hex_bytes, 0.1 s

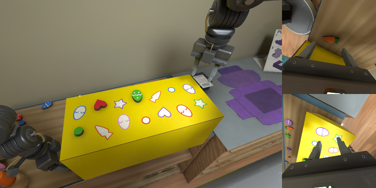R 226 324 400, 0 100 0, 81 0 -59, 50. L -322 588 193, 14 98 10, -58 0 82, 86. Base. Head -18 47. Camera 674, 0 73 68, 100 0 0

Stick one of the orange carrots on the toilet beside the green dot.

8008008008008008008B88218088878037FF80F37F800800800800800
